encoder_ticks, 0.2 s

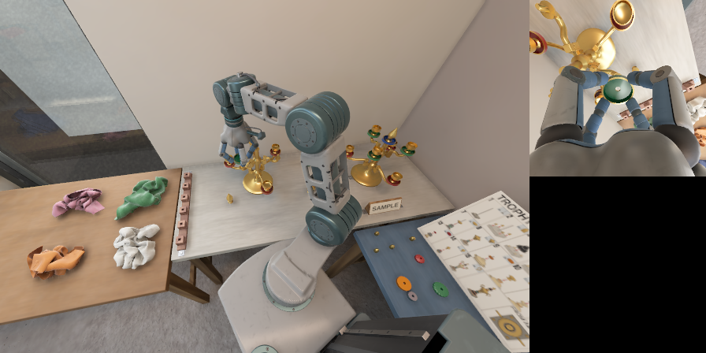R joints 76 -89 18 86 4 76 -69, 493 -79 1036, 0 -2 -100, 21 98 -2, 49, tips 0 -34 157, 34 0 157, 0 35 157, -34 0 157. Torso joints 582. Base. Head -33 51. Camera 4 122 1549, 53 -34 -77, -54 -84 0
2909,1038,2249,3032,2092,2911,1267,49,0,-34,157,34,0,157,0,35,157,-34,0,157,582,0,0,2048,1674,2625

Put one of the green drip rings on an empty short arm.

2918,1031,2262,3058,2083,2871,1275,35,0,-22,153,17,0,151,0,16,150,-16,0,151,582,0,0,2048,1675,2625
